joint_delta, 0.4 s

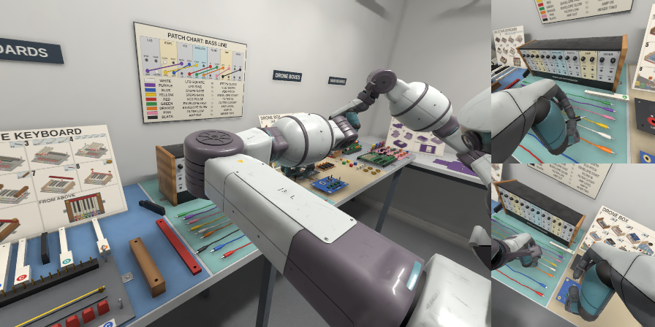R joints 126 77 -59 112 95 -93 36, 622 -400 238, -22 15 -96, 98 6 -21, 8, tips 24 38 133, 26 78 135, 9 54 93. L joints 132 5 -87 103 61 -105 141, 686 -233 98, 17 -31 -94, -75 -66 8, 0, tips 25 -46 133, 28 -68 136, 9 -56 78. Torso joints 282. Base. Camera 226 441 450, 70 -62 -36, -64 -76 7

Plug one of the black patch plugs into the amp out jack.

R499499499500499501500501t500499500i500501500m500500500 L543463437373604466684500t501489494i501511493m500500500 B500500500
